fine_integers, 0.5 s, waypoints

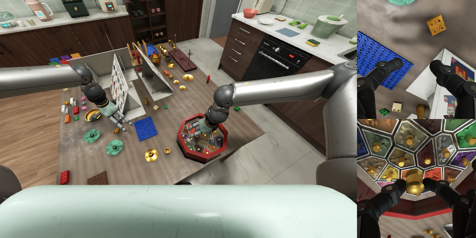R 442 -138 130, 20 4 -98, -13 99 2, 19, tips 0 -22 144, 23 78 145, 0 15 146, -23 79 145. L 519 368 129, -1 -3 -100, 55 83 -3, 36, tips 0 27 145, 23 -103 129, 0 -26 147, -23 -102 129. Base. Head 0 56. Camera 127 1 719, 56 0 -83, 0 -100 0
44219,-13773,13006,-1948,29359,466,1897,0,-2174,14408,2303,7824,14515,0,1493,14569,-2303,7891,14496,51875,36782,12889,-9050,-30031,471,3626,0,2750,14491,2303,-10283,12901,0,-2646,14705,-2303,-10249,12897,0,0,0,-16,9721

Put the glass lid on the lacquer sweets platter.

44527,-13621,13064,-1955,29358,463,436,0,360,13254,2303,7870,14494,0,-2133,12389,-2303,7928,14458,51867,36789,12901,-9049,-30035,477,3706,0,2784,14471,2303,-10205,12928,0,-2658,14699,-2303,-10200,12952,0,-6,3,7,9699
